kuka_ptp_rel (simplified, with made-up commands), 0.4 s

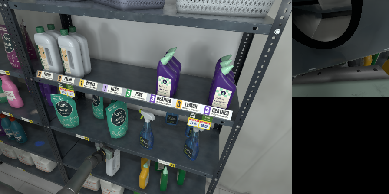R joints 93 95 72 101 -18 -24 -75, 610 -405 285, 95 -23 -20, -24 -97 -1, 34. Torso joints 392. Base. Camera -144 -858 1240, 80 26 -54, 33 -94 3

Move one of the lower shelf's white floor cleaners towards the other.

PTP_REL {A1 6.93, A2 7.06, A3 5.71, A4 2.19, A5 -10.42, A6 19.36, A7 -0.64}
GRIP(24.1)
